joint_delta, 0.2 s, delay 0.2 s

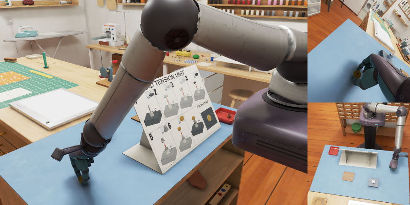R joints -62 74 -30 84 -30 8 95, 541 321 17, 0 0 -100, 99 -14 0, 14, tips 15 26 125, 15 66 126, 6 44 74, -10 40 66, -21 39 60. Torso joints 855. Base. Camera -51 661 546, 60 -70 -39, -76 -65 -1

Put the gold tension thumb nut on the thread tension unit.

R500501500501500499500486t501514496i502484495m500500497r500500497l500500497 B500500500
